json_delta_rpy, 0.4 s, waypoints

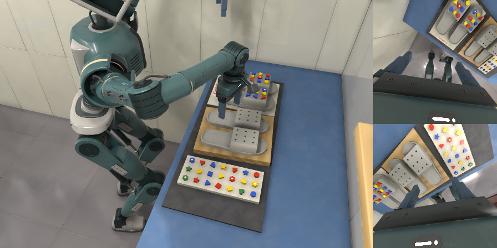R 445 -303 250, 0 1 -100, -69 -72 0, 81. L 485 168 382, 0 0 -100, 0 -100 0, 110. Base. Camera 242 -1096 971, 5 71 -70, 100 -9 -1

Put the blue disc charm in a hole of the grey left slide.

{"right": {"position": {"x": 31.8, "y": -90.0, "z": -81.9}, "rotation": {"roll": -0.4, "pitch": 0.2, "yaw": -29.1}, "grip": 0.65}, "left": {"position": {"x": 0.0, "y": -0.1, "z": 0.4}}, "base": {"forward": -0.2, "left": 0.2, "turn_left": 0.0}}
